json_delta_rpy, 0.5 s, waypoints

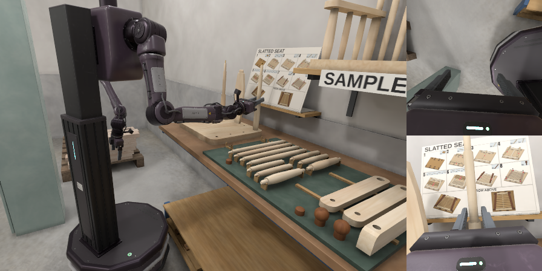R 566 -486 967, 91 -33 25, -34 -94 1, 32. L 188 269 574, -1 23 -97, -29 -93 -22, 110. Base. Camera -567 -951 1162, 77 55 -32, 59 -80 3

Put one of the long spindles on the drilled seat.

{"right": {"position": {"x": -62.5, "y": 13.2, "z": -1.8}, "rotation": {"roll": 1.3, "pitch": 3.4, "yaw": 0.0}}, "left": {"position": {"x": -0.1, "y": 0.2, "z": -0.1}, "rotation": {"roll": -0.1, "pitch": 0.0, "yaw": 0.0}}}
